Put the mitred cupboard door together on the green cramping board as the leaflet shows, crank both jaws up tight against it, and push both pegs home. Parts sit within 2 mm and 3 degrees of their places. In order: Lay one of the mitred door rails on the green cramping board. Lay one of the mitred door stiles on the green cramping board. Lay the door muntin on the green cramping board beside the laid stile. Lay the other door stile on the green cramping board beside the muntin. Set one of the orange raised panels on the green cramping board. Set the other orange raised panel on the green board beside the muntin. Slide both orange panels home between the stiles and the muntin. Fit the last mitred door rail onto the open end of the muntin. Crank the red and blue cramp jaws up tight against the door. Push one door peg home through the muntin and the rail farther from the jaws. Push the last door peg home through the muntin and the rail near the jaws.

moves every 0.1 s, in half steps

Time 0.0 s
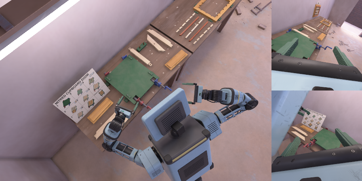C568 R571775354403518517509462592110e693799344 L483790347542523588591490460110e440848276

hold
R500496500 L500494500e497492495
R501484498e501484496 L501482498e492476484
R502468497e503468493 L501468498e492458475
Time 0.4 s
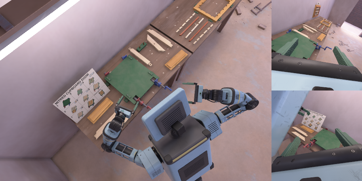C568 R571772353403518517509462592110e693798344 L483787347542523588591490460110e439845275

R501456496502500501500e503454490 L502456497502500501500e492446475
R501448498e502446488 L500446497e493438479
R500446500e500444487 L500446500e494440485
R500452500e500450490 L500452500e497448488
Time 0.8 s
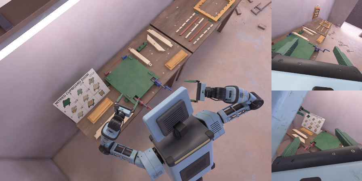C568 R572761353403517517509461592110e694787341 L483775347541523588591491460110e438832270

R500460500e502456491 L500460500e500454487
R500462500e503456493 L500462500e500456487
R500460500e503454493 L500460500e500456487
R500456500e502452491 L500456500e501452486
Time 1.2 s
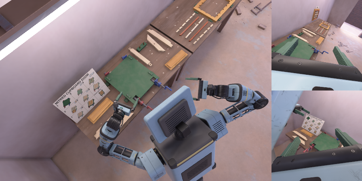C568 R572752353403517517509461592110e694776339 L484766347541523588591491460110e438822268

R500460500e502452491 L500460500e500454484
R499466502e502454491 L500466500e501458483
R499474504e505456491 L499474502e502464478
R498488506498500499500e504468495 L498492503498500499500e502478478
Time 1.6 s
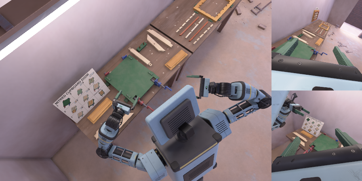C568 R571745353403517517509461592110e695766337 L483759347541523588591491460110e438812264

R498500503 L498502503e500492487
hold
hold
hold
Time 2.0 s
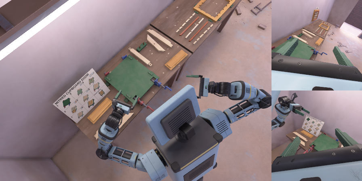C568 R571745354403518517509462592110e695765337 L483760347542523588591490460110e438811262

hold
L500500500 B501499501
B504495504
B507490508
B511486513
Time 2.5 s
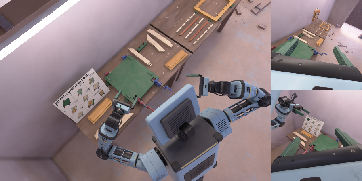C568 R571745355403518516508461592110e695765341 L483760348541523588591490460110e439811263

B514481517
B518477520
B521474523
B523471526
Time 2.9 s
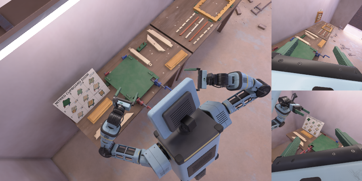C568 R569745366402518510502462592110e694765359 L482760354535523591594490466110e443811266

B525468528
B526466530
B527465531
B528464532
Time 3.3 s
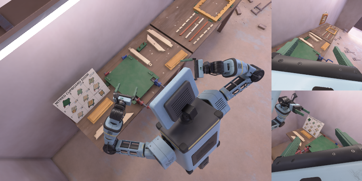C568 R566745383402518501494462592110e691765387 L480760362527523594596490475110e450811271

B529464532
B528465531
B527466530
B526467529
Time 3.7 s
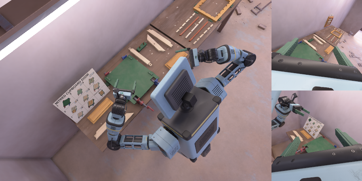C568 R562745398402518493486462591110e685765416 L478760371519523595598490483110e456811278

B524470528
B522473525
B519476522
B516479518
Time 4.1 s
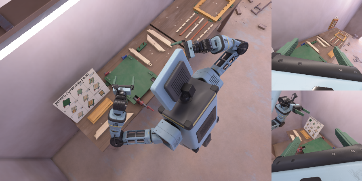C568 R555745413403518484478462590110e678765439 L474760378510523597599490492110e460811283

B513483514
B509487511
B506492507
hold
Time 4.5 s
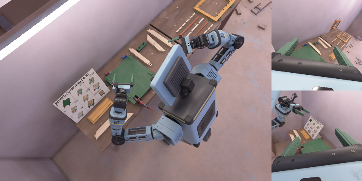C568 R553745419404518481475462589110e674765449 L473760382507523597599490496110e462811285

hold
hold
hold
hold
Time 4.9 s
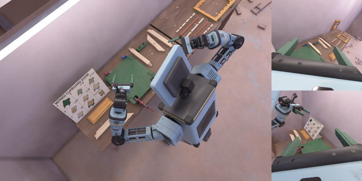C568 R553745419404518481475462589110e674765449 L473760381507523597599490496110e462811285

hold
hold
hold
R499520517500502497464 L486520489496492499500
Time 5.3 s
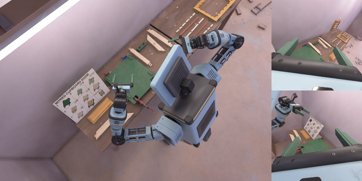C568 R553746419404518481475462589108e674765449 L473760381506523597599490496110e462811286

R499542540499504492500 L469546478491482498500
R496564563499504489500 L453572465487472494500
R496578579498506486500 L441590455484464495500
R495584583498506486500 L439594451482462493500
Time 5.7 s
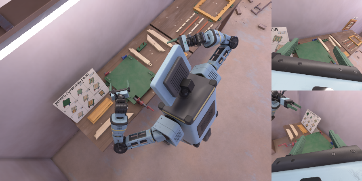C568 R552761434405527484475465590074e672777456 L461777372485534593597487520110e465815272

R495582580498506486500e446636562 L441592453482464493500
R496584582500508484500e434644550 L439592451481464495500
R496592589498508483500e448622523 L436598446481462495500
R494592595498508483500e472592503 L434602442479460494500
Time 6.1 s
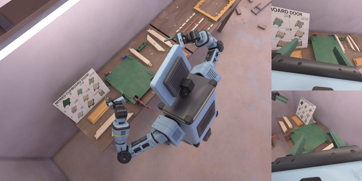C568 R550780452408537487475469592074e660807466 L448798361462547580587488548110e472817256

R492588593498508483500 L435602443481460492500
R488588595494520485500 L435604443479458494500
R484584597489536488500 L437602442479458494500
R481578600486546492500 L439598441481460495500
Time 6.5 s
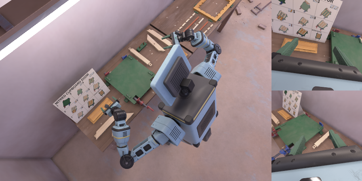C568 R548796470410544499486476596074e659817464 L435818350445558560570492571110e477818247

R479576603483552492500 L441596443482462493500
R476576607483554492500e491488508 L451578453484468495500
R478576611485554493500e473510512 L465556467488476496500
R479576609485554493500 L481530482494486498500
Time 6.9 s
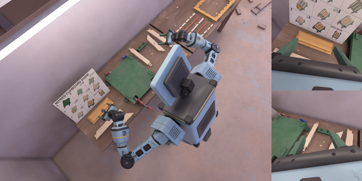C568 R542816496420553529527489596074e657817465 L424836339436567538550499587110e479821247

R478576608485554493500 L493512492
R480572602485554493500
R482572596485554493500
R488566582484554495500 L502500501
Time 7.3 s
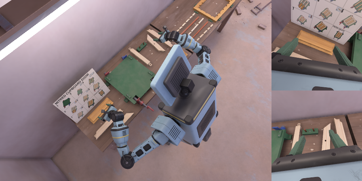C568 R538832517439562549561497579074e641828468 L424836338435567537549500587110e479821247

R493560563485552496500
R493564551491538495500
R491574544
R493584535
